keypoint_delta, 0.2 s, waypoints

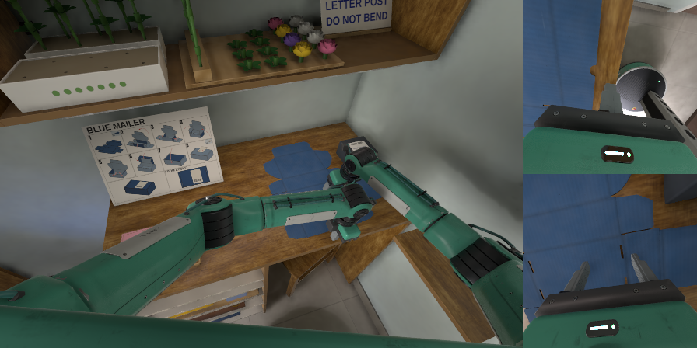R 288 712 546, -8 96 26, 96 0 27, 79. L 243 716 341, 0 100 -1, 26 0 -97, 0. Base. Camera 744, 0 76 65, 100 0 0

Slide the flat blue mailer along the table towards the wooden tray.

R505518509 L500489508500500497498500505 B500500500
